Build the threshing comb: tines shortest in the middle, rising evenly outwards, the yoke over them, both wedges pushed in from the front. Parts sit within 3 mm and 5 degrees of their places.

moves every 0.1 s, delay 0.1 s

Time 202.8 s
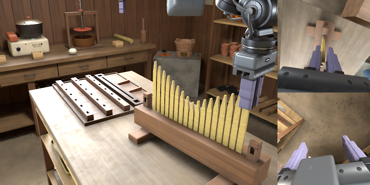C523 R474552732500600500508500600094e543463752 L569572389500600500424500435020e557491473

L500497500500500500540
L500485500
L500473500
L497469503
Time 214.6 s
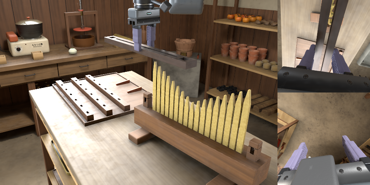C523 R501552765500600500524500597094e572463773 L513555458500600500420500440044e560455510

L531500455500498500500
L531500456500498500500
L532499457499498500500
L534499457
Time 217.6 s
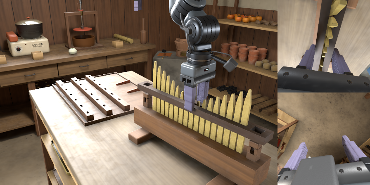C523 R501552765500600500524500597094e572463773 L544588419500600501424500435044e551491495

L500510499
hold
L500501500
hold
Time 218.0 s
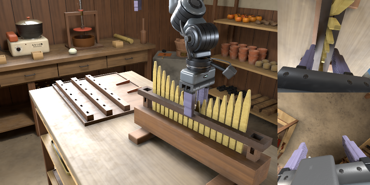C523 R501552765500600500524500597094e572463773 L544591419500600500424500435044e550493495

L500499500
hold
hold
L500506500
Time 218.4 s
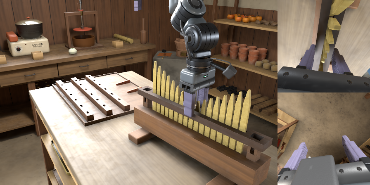C523 R501552765500600500524500597094e572463773 L544591419500600500424500435044e550493495

L501513500
L500518501
L500519500
L500517500
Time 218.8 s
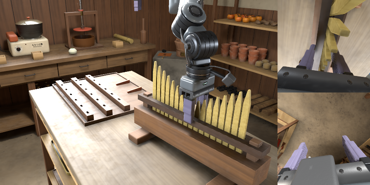C523 R501552765500600500524500597094e572463773 L544598419500600500424500435044e550498494

L500513500500500500516
hold
L500501500
hold
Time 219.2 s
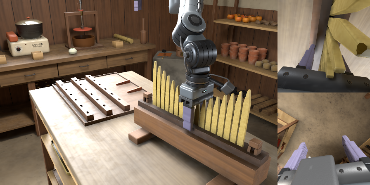C523 R501552765500600500524500597094e572463773 L544602419500600500424500435059e549501494

hold
hold
L500498500500500500470
L500487500
L500473500
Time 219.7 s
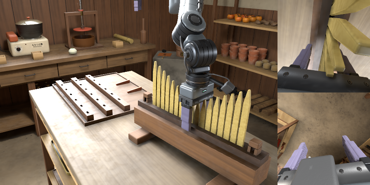C523 R501552765500600500524500597094e572463773 L544598419500600500424500435052e550499494

L501460499
L500452500
L500448500
L499448500
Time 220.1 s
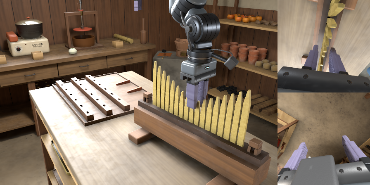C523 R501552765500600500524500597094e572463773 L545579419500600500424500435030e551485496

L500451501
L500457502501499500500
L499472509501495500500
L498488517501491501500
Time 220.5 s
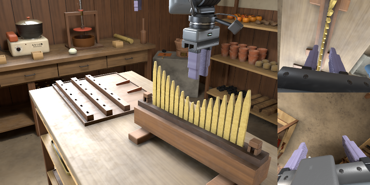C523 R501552764500600500524500597094e572463773 L544561420500600500426500433030e552473500

L498502525502487502500
L497509530503484503500
L496512532503483503500
L496513532502483503500
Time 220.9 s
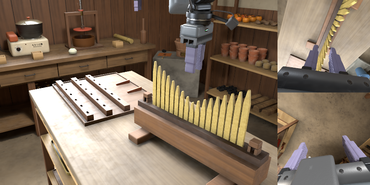C523 R501552765500600500524500597094e572463773 L542564435495600503446500416030e564468503

L497514532502483503500
L497515532502483503500
L496517532502482503500
L496519531501482503500
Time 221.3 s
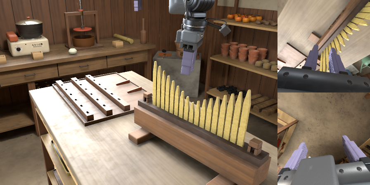C523 R501552765500600500524500597094e572463773 L541571449490599503471500404030e580470508

L497519531501483503500
L497519531501483503500
L496517528501485503500
L496516524501486502500e510496508
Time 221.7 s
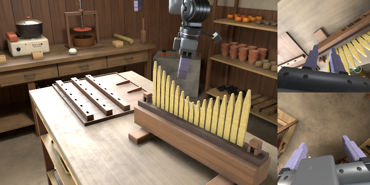C523 R501552765500600500524500597094e572463773 L539579461485599501492500400030e592476512

L497516524500486502500e490469508
L497517528500485503500e481461507
L498518532500483504500e485472506
L497518532500482504500e492486504
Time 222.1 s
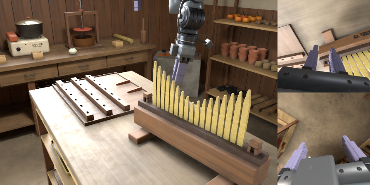C523 R501552765500600500524500597094e572463773 L538586473482598497516500401030e587464515

L497518531500482503500e494493501
L497519530499483503500e491495498
L497519529499484503500e487496495
L497517528499484503500e483498493
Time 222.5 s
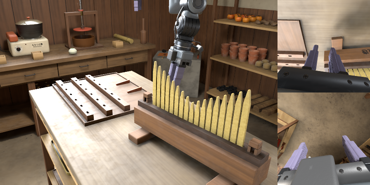C523 R501552765500600500524500597094e572463773 L536595487479597490542500409030e583461514

L498513521499488502500e485499493
L499506510499494501500e492500496
hold
hold
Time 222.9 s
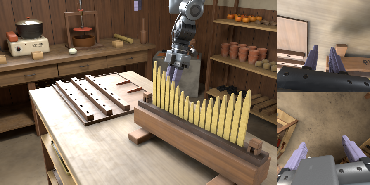C523 R501552765500600500524500597094e572463773 L535598492478597486553500415030e579461512

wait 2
B502498500
B508493500
L500501501 B517484500
B526474500
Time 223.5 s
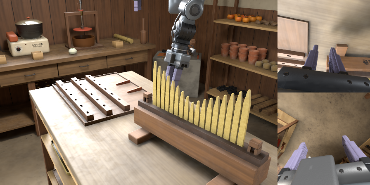C523 R499552768500600500524500597094e569463778 L533598496478597486552500415030e576461516

B533467501
B538462501
B542458500
B543456500
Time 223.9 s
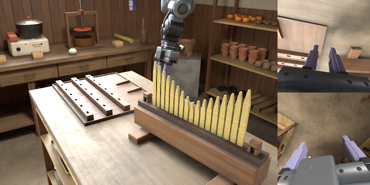C523 R486552788500600500524500597094e557463797 L521598516478597486552500415030e564461536

B542457500
B540461501
B535465501
B528472500
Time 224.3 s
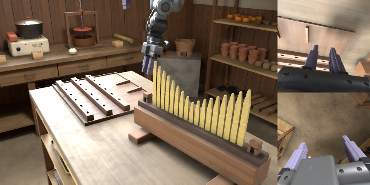C523 R474552808500600500524500597094e544463819 L509598536478597486553500415030e551461558

B520479500
B512488500
hold
hold
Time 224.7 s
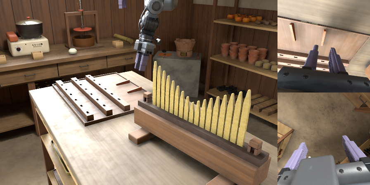C523 R468552818500600500524500597094e539463827 L503598545478597486553500415030e547461565

hold
hold
hold
hold
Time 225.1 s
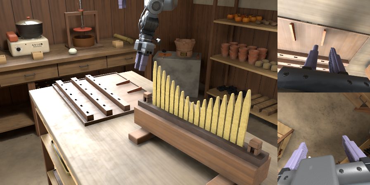C523 R469552817500600500524500597094e540463826 L504598545478597486553500415030e547461565

L499511500e489505492
L499521501e480512485
L499522501e484515485
L500519500
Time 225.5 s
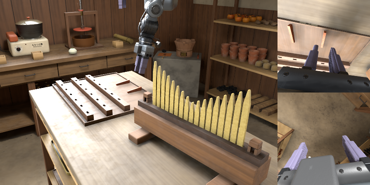C523 R468552817500600500524500597094e540463826 L503604545478597486552500415030e541466560

L500512500
hold
L500501500
hold
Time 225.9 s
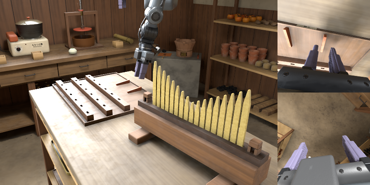C523 R468552817500600500524500597094e539463826 L503608545478597486553500415030e540468558

hold
hold
hold
L500508500500500500494
L500518500
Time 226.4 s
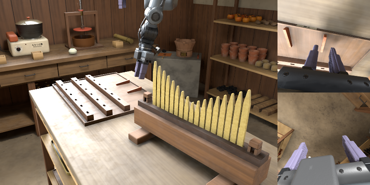C523 R468552817500600500524500597094e539463826 L503610545478597486553500415030e539470557

L500526501500499500500
L500529500
L500524500500500500488
L500516500
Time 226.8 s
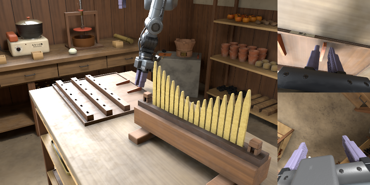C523 R468552817500600500524500597094e539463826 L503622545478597486553500415016e535480552

L501508500
hold
hold
L500499500500500500484
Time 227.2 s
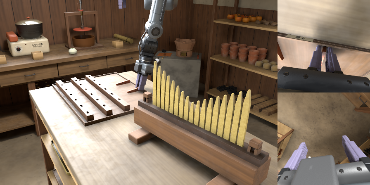C523 R468552817500600500524500597094e539463826 L503624545478597486553500415016e534482552

hold
L500500500
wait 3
L500490500
L500478500
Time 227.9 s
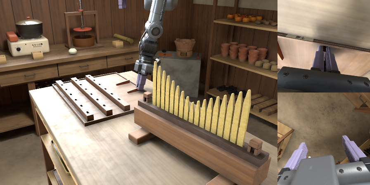C523 R468552817500600500524500597094e539463826 L503623545478597486553500415008e535480552

L500466499
L500460497500499500500
L503467489500498500500
L507478479500497500500e501480511
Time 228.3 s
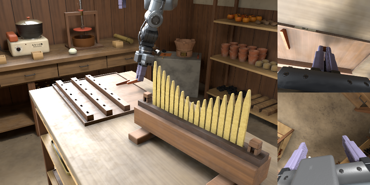C523 R468552817500600500524500597094e539463826 L504607543479597486554500416008e540466559

L510486466500496500500e493487505
L513490456500495500500e494495501
L514492452500494501500
L515492451500494500500
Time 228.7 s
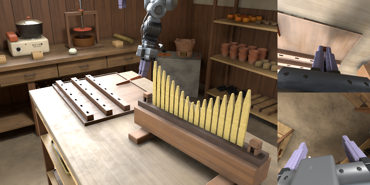C523 R468552817500600500524500597094e540463826 L509601525479597484561500420008e538463560

L515492452500494500500
L514492452500494500500
L514492452499494500500
L515491451499494500500
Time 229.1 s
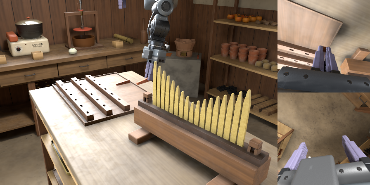C523 R468552817500600500524500597094e540463826 L516598503481597483568500426008e539467559

L515492452500494500500
L514492453500494500500
L514493455499494500500
L512495459499495500500
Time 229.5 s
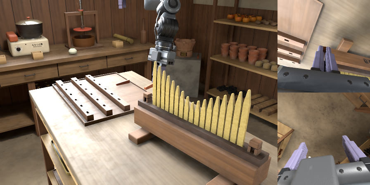C523 R468552817500600500524500597094e540463826 L522594485482597482573501432008e538475555

L508503472500496500500
L504510484
L502509494499499499500
L501504499
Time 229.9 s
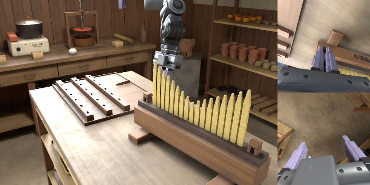C523 R468552817500600500524500597094e540463826 L525596474483597481576501436008e537483552

hold
hold
L500500500
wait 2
L498501498
L497502496
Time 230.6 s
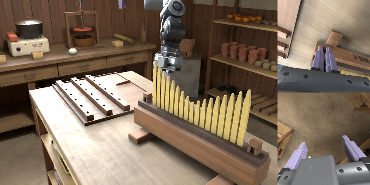C523 R468552817500600500524500597094e539463826 L525597474484597480577500436008e537483552

L496502496
L496501497
L496500500
L497500502
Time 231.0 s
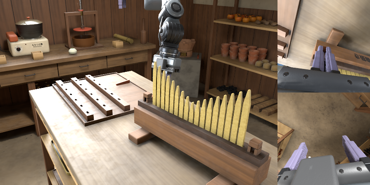C523 R468552817500600500524500597094e539463826 L524598473484597480577500436008e536484551

L499500500
L501500497
hold
L500500498
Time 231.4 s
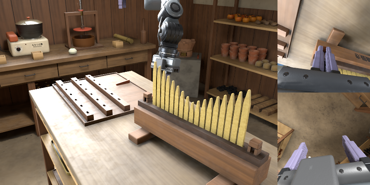C523 R468552817500600500524500597094e540463826 L524598472483597480576500435008e536485551

L498500500
L497500501500500500500
L499500498500506500500
L501500494500511500500
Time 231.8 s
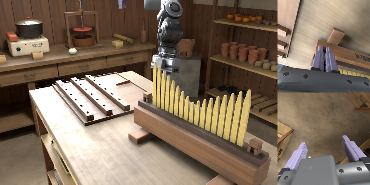C523 R469552817500600500524500597094e539463826 L524598472483597481574500433008e535485551

L501499492501512499500
L500498492503510498500
L498496494505505495500
L497495496506502492500
